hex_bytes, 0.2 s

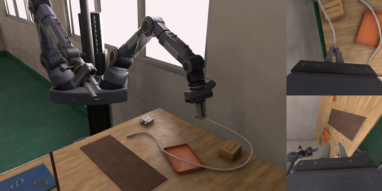R -213 432 1000, 57 58 -58, -64 76 12, 26. L 240 528 946, 19 96 -19, -89 9 -45, 9. Camera 632, -1 41 91, 100 2 0

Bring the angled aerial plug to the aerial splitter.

7D47DA83789E858856C3F9457756848949417F3FFF
